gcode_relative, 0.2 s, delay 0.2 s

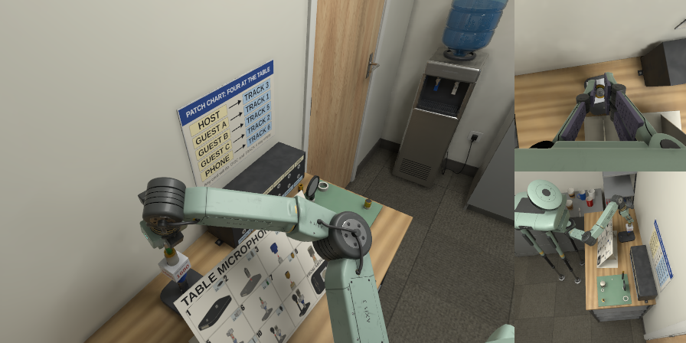R 780 90 249, 47 3 -88, 7 -100 0, 13. Base. Camera 266 166 828, 62 -45 -64, -62 -78 -6

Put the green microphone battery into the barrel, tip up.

G91 G1 X0.0 Y-0.1 Z-3.1 A0.0 B0.0 C0.0 S8.5
